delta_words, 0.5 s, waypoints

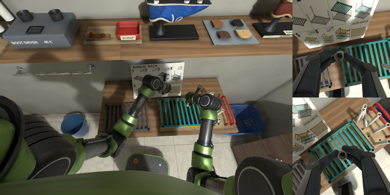R 292 726 387, 24 89 39, 88 -3 -48, 9, tips 0 -13 144, 12 10 144, -12 15 146. L 115 726 468, 9 89 45, 98 1 -21, 8, tips 0 12 143, 12 -14 145, -12 -14 146. Base. Camera 984, 0 87 49, 100 0 0

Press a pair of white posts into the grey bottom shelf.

R left 2 up 2 near 2 cw 1 close 9t500516493i500487493m500478489 L up 2 near 2 tipaway 0 close 8t500468480i500530483m500532482 B457594622
